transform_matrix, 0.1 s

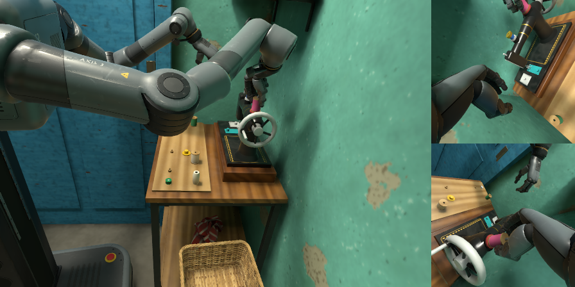R 684 39 278, 31 6 -95, -18 98 0, 25, tips 17 25 123, 25 68 125, 6 66 125, -14 43 56. L 592 351 284, 17 30 -94, -87 49 0, 31, tips 17 -22 123, 26 -70 124, 6 -71 124, -13 -40 67. Base. Camera 332 -662 548, 26 82 -50, 96 -25 10
right matrix: -0.932 -0.183 0.313 0.684 -0.173 0.983 0.061 0.039 -0.319 0.003 -0.948 0.278; gripper: 0.025; thumb: 0.017 0.025 0.123; index: 0.025 0.068 0.125; middle: 0.006 0.066 0.125; ring: -0.014 0.043 0.056
left matrix: -0.461 -0.871 0.166 0.592 -0.820 0.491 0.296 0.351 -0.339 0.000 -0.941 0.284; gripper: 0.031; thumb: 0.017 -0.022 0.123; index: 0.026 -0.070 0.124; middle: 0.006 -0.071 0.124; ring: -0.013 -0.040 0.067
base: 0.000 0.000 0.000

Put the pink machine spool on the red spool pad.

right gripper: 0.027; index: 0.025 0.069 0.125; middle: 0.006 0.067 0.124; ring: -0.013 0.043 0.056
left thumb: 0.017 -0.023 0.123; ring: -0.013 -0.040 0.066
